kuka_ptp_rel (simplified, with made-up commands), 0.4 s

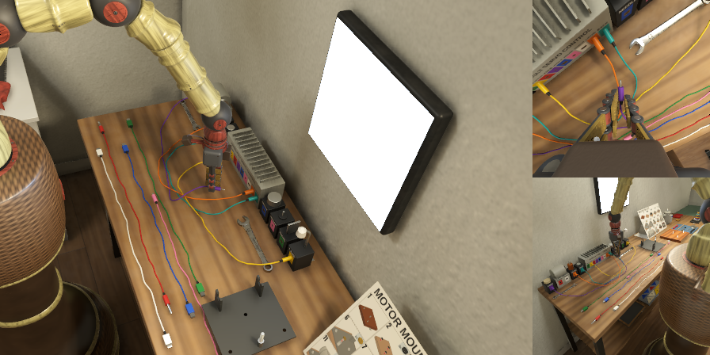R joints 9 36 35 80 -1 28 23, 621 -94 101, 0 -1 -100, -52 -85 1, 11. Torso joints 397. Base. Camera 199 -1050 1290, 37 57 -73, 90 -42 12

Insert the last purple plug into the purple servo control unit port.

PTP_REL {A1 -7.50, A2 5.90, A3 -2.58, A4 -6.67, A5 -0.46, A6 3.42, A7 -17.62}
GRIP(0.3)
